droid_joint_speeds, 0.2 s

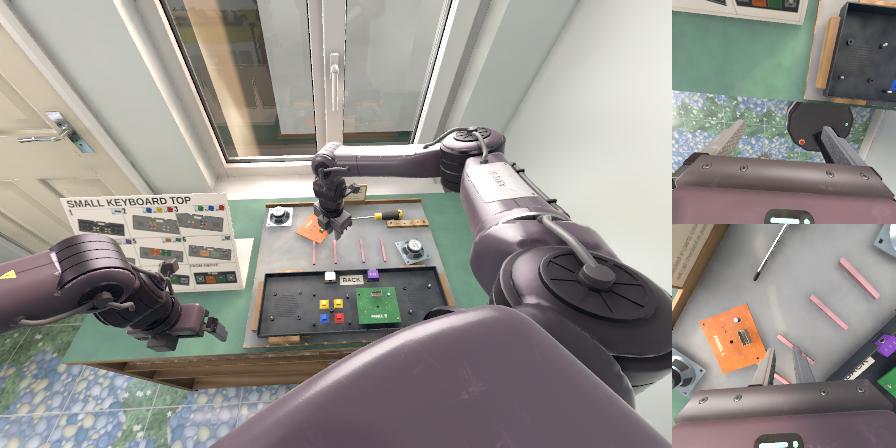R joints 74 46 -96 77 -71 -12 18, 526 -303 84, 3 -7 -100, -97 -24 -2, 24. L joints 104 32 -121 115 -64 2 139, 404 123 174, 0 0 -100, -50 -86 0, 110. Torso joints 768. Base. Head -33 51. Camera 120 -43 733, 52 -34 -78, -55 -84 0

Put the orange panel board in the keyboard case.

[0.20, -0.54, -0.33, -0.86, 0.16, 0.29, -0.80, 0.78, 0.00, 0.00, 0.00, 0.01, 0.00, 0.00, 0.00, 0.00, 0.000, 0.000, 0.000, 0.00, 0.00, 0.00]
